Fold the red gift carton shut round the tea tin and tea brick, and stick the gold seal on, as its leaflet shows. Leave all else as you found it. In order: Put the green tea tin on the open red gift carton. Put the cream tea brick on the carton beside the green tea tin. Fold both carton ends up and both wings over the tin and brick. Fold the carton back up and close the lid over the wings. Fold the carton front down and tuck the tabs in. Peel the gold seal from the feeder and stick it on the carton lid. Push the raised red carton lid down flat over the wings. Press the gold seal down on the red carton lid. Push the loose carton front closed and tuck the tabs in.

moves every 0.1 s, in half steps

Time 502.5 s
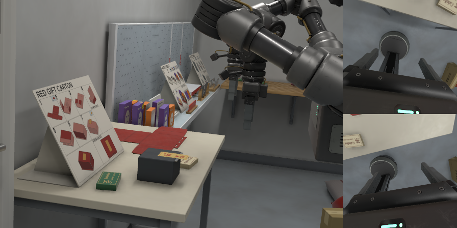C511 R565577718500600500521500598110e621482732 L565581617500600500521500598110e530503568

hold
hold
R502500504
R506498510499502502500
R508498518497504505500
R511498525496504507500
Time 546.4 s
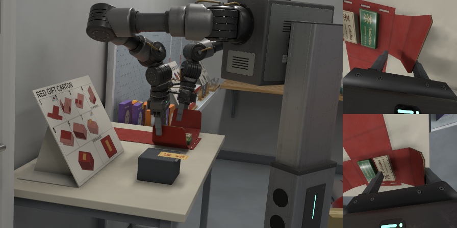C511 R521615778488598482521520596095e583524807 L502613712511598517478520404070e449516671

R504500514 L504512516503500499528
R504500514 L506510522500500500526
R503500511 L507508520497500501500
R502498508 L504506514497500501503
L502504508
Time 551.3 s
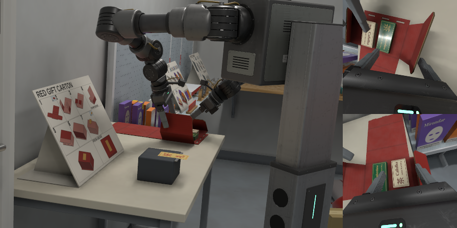C511 R530613783431570516522500597081e623545819 L509609744532593519478527406106e454517687

hold
hold
hold
R501490510500504500500 L499500495498500503487
R503480518500506500500 L497502489495500509467
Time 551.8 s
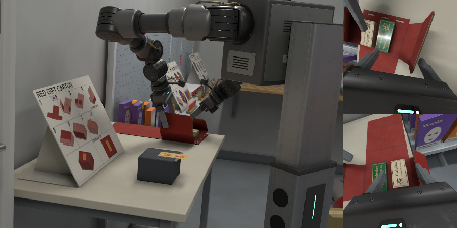C511 R531612784431571517524500597081e623544820 L509609744531593519478526406106e454517687

R505474524500506500500 L498504483494500515500e507484520
R506472526500506500503 L499506478493502517460e510482527
R508474535 L498506476492502518461
R511478541500502500504 L497506477490502517460
R513492545 L497504477490500517470
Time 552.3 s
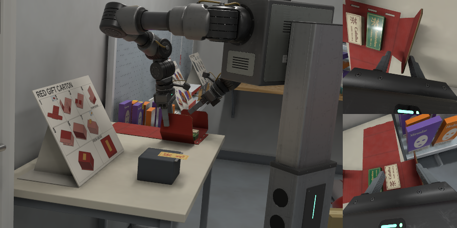C511 R533606793432570520527500596085e627538823 L508611738516598511474515405041e456513693

R515508546e535492507 L496504479493500517465
R516522544e535500504 L497502485496502511500
R515528541 L500502493497502505487
R514530531
R511524525 L500500500500500500495
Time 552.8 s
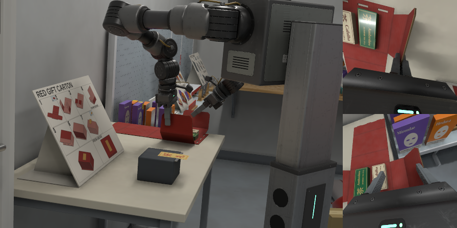C511 R537612803432571520527500596085e636539823 L508611735510599508472510405003e459512698

R506516517
R504510509
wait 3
R500500500
hold
hold
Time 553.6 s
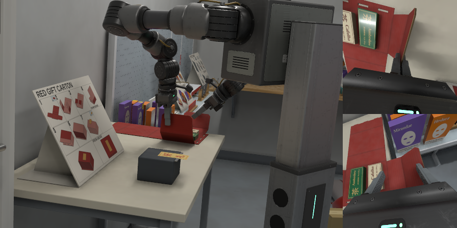C511 R538614805432570520527500596085e637540823 L508611735510599508472511405002e459512698

R498480492497500501500 L500500493
R496460486 L496500486500498500500
R493446480495500501500e490464510 L494500478
R492444474493500500500 L494500471
R487452467492498502500 L490500457500498500500
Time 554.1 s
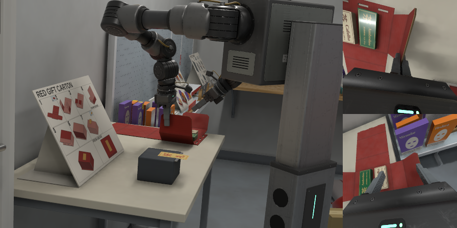C511 R536604801431571517527504596085e636534825 L507611731510599509473511404002e457512694

R480468463492496502500 L486500444500496500500
R475486463490494501500 L484500435498494499500
R477498464492494502500 L484500435
R480502470492494502500 L486500444500496500500
R485502478495496501500 L492500458
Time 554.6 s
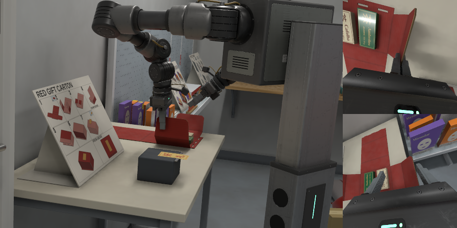C511 R531600792429570508523512597085e630533824 L503611716509599509477511403002e451513681

R492502486497498501500 L494500474
R495502493497498501500e493496500 L497500485
hold
R500500500
L500498500
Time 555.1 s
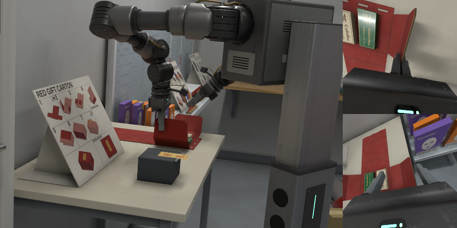C511 R529600790429570506521514597085e628533824 L502611712509599509477511403002e450514677

L500498500500498500500
hold
hold
R499514509489502503495
R497528517476502505489
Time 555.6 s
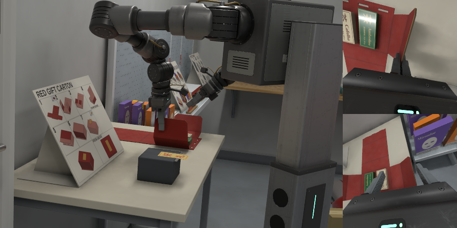C511 R529602790428570504522517596085e630534824 L502611712509599509478511403002e450513677

R497538517471500506500 L500500500
R496544511470500508493
R494548499475500507500
R492546486484500504500 L500500500500500500500
R490540481489500503500
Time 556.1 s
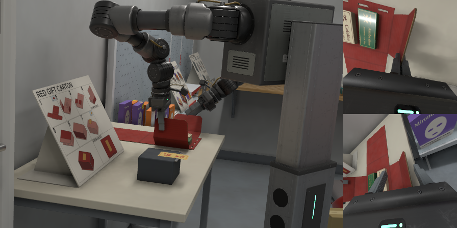C511 R528613792425565489521539590072e635544821 L502611712509599509478511403002e450513677

R492536482489500503500e491526488
R495522488
R500508496497500501497
R500500500500500500500
R500500500500500500460
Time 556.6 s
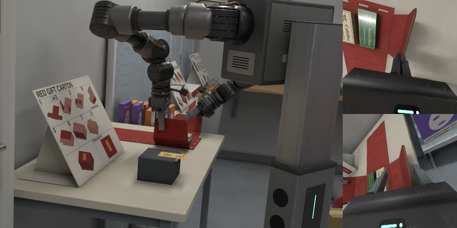C511 R527618789424563485520544587069e633548820 L502611712509599509478511403002e450513677

R500500500500500500460
R502500501500500500460
R500498500500500500460
R500498500
R500500500
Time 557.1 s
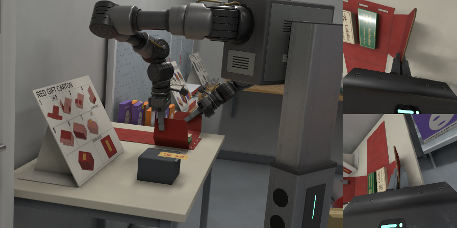C511 R526618789424563485520544587003e633548820 L502611712509599509478511403002e450513677

hold
hold
hold
R499490495513500498500
R498480487524500495500
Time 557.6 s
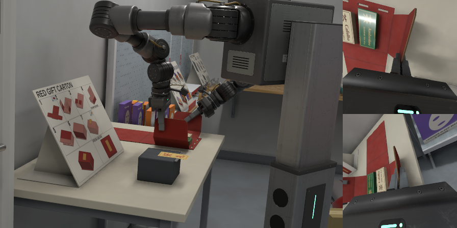C511 R527618789424564487520541589002e633547820 L502611712509599509478511403002e450513677

R495470481529500494500
R495470476529500494500
R494470471529498494500
R492472470526498494500
R491474467525498493500
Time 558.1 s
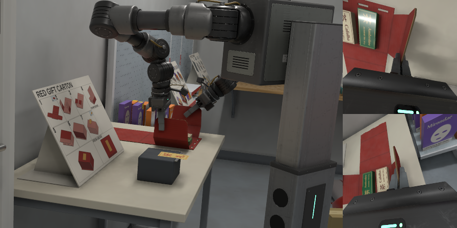C511 R525610783429570506522515596002e623543820 L502611712509599509478510403002e450513677

R492478465524500495500e436480491
R491482463524500495500e430484485
R491486460522498494500
R490490457519498495500
R490494457518498497500
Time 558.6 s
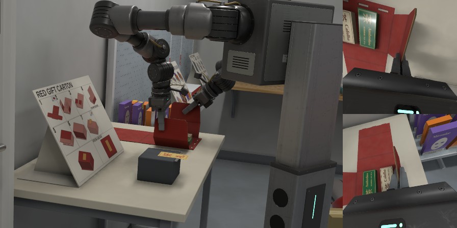C511 R523605773432570521523493597002e605540815 L502611712509599509478510403002e450513677

R490500457516498496500
R489504455516500496500
R490510457514500496500e425534434
R490512464513500498514e434522439 Le501494503
R496508486e465504468
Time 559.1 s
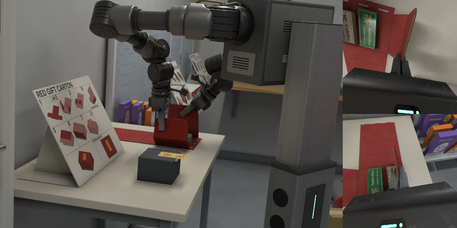C511 R521606763434569531522479595002e586546800 L502611712509599509478511403002e450513677

R501502503502500501528e497496501
R503500506492500502500e525492528
R501500494481498505513
R500500484475498507500
R499500478472498509512
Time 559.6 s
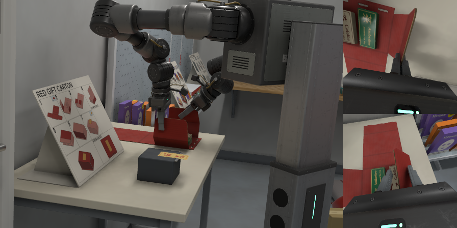C511 R520606762432569524523489597042e591544806 L502611712509599509478510403002e450512678

R496500475470498508500
R495498476469500510512
R495500476471500511500e539506520
R498502480471498511500
R496502486472498512500
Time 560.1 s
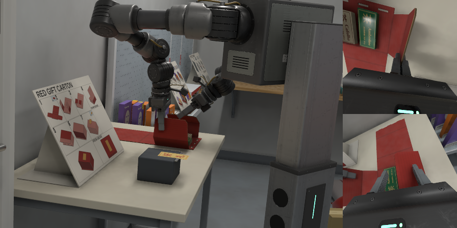C511 R519607756426567506523516596066e602544812 L502611712509599509478511403002e450512678

R499504495476500514500
R502508501481502512500
R502508504486502508500
R501504503493500505500
R501502503496500502500
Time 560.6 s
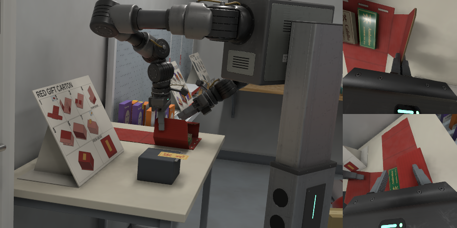C511 R519608756421561498521531592066e611551813 L502611712509599509478511403002e450512678

hold
R500502500
hold
hold
hold
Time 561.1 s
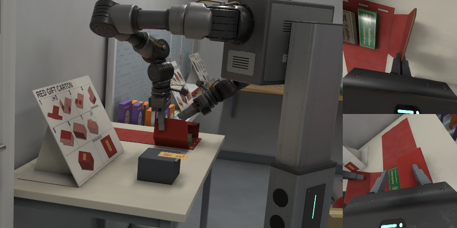C511 R519608756421561497521532592066e612551813 L502611712509599509478511403002e450512678

L502498508501500498515
R499500497 L503494518502500497521
L506492526503500495500
L506494526501500494533
L507494525504502493500
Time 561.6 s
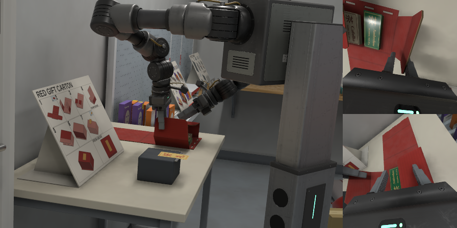C511 R519608756421561497521532592066e612551813 L503610717512599510478512403032e451512679

R499500497 L506492526504502493518
L506492526504500493500
L506492529503500490514
R501500498 L506492529503502490500
L508492530505502491513
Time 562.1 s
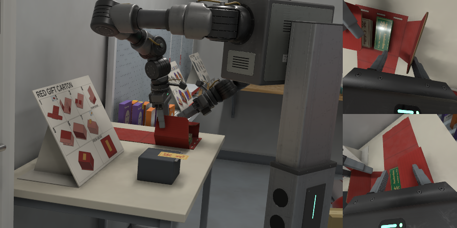C511 R519608755421561497521532592066e611551813 L505608724519597513478517404064e451512679

L509492533506502490500
R501500498 L507494532506502490512
R499500497 L506494534505500491500
L508494535505502491511
L509496537505502491500
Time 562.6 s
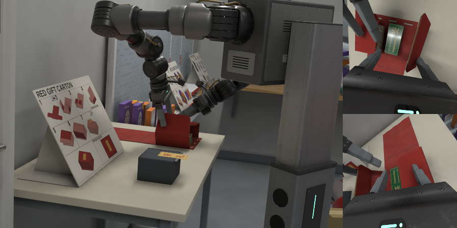C511 R519608755421561497521532592066e611552813 L507606733528595517478523405099e451513680

R500500500 L509500537504502493507
R501500498 L509502537504500493500
R499500497 L509506537503500495500
R499500497 L506510529504500498500
L504514521
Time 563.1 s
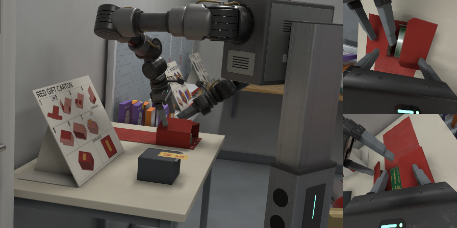C511 R519608755421561497521532592066e611552812 L509607742533593519479527406106e453516684

L502512513e505500515
L500506507500500500500e505498512
hold
hold
L500502500
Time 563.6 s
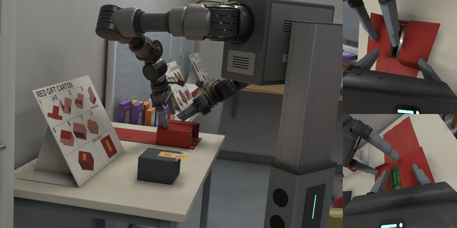C511 R519608755421561497521532592066e611552812 L509608744533593519479527406106e454516686

hold
hold
hold
R501502505499500502486 L499496497508500498500
R505504512499500502467 L499492495518500497500
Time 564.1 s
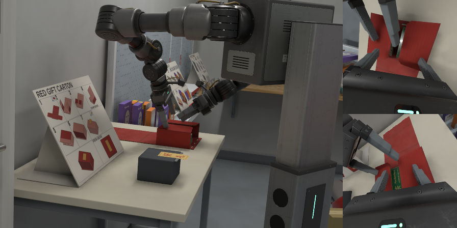C511 R519608755420560497521532592066e611552812 L509608744533592521479529407106e453516685

R504506516e508490509 L499488490524500495500
R503506518500500500460e508490509 L498486487527502493500
R504506521500500500470 L497486489530502492500
R506506522500500500470 L499486490529500494500
R505506519 L498486492526498494500
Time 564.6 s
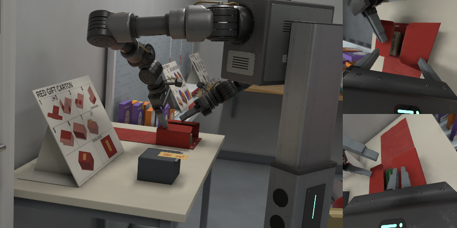C511 R520610760420560497521533592002e615551815 L509605741538583542480551416106e448521667

R503502515498498499500 L500488493522500494500
R502486517491496495500 L500494496514500496500
R500470523482496492500
R502468536473492487500 L499500502
R504470549468488484500
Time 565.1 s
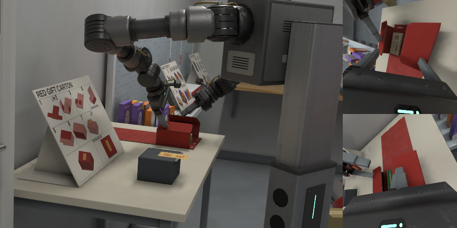C511 R521606766424563487520542588000e618541819 L508603740540577550482560422106e448524659

R507480560464486482500e522434526
R507490568461482480500 L500500500
R504506569461478480500
R500520564461478480500
R496540546469480482500
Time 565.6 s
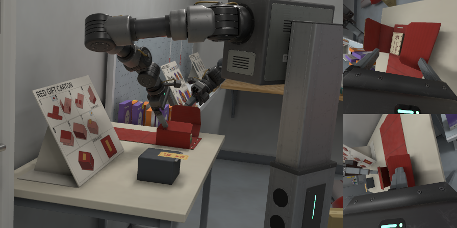C511 R522605783440565453516567572000e620531823 L508603740540577550482560422106e448524659

R493556528476482486500
R492564502485486489500
R491558483
R490536469502498497500
R491510463505500499500
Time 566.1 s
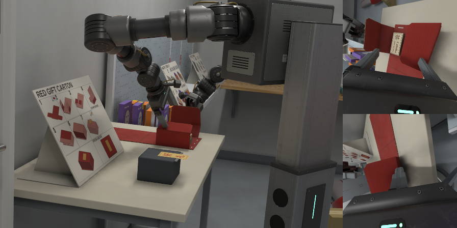C511 R520618784451563440515574565000e609539817 L508603741540577550482560422106e448524659

R492498458511500497500e487488499
R492494461515500497500e483480502
R491496463514500496500
R493502464511500497500
R493508468
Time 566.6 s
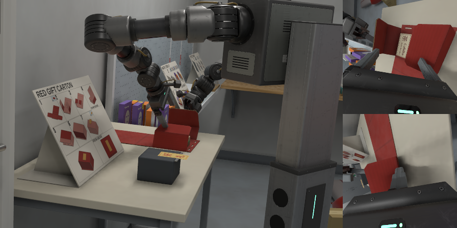C511 R518618773453570447517566573000e605536817 L508603740540577550482560422106e448524659

R494512471
R494514474497500501500
R494514478495500501500
R496512486491500504500
R498510487489500503500
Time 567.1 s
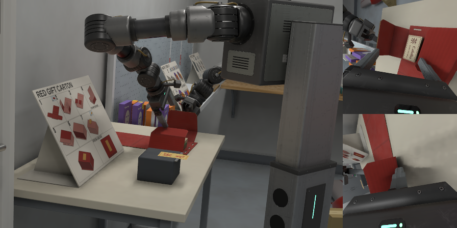C511 R516621767452568445516569571000e604541815 L508603740540577550482560422106e448524659

R499508490489500503500
R498506492490500501500
R500506496493500500500
R498502496
R499502497
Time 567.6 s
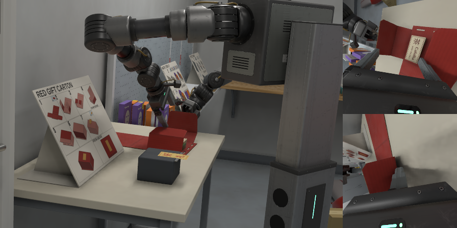C511 R516623766451563440515574565000e604544813 L508603741540577550482560422106e448524659

hold
hold
hold
hold
hold
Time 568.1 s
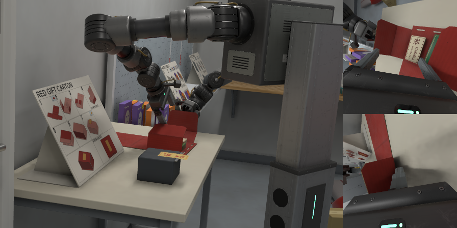C511 R516623765451563440515574566000e604544813 L508603741540577550482560422106e448524659

R501500503 L500490493490500506500
R500500504 L498480487480502511500
R501500505499502502500 L495468481469502517500
R504500505 L491464472463502520500
R504500505500502500500e506504501 L489460459462500522500e512412567
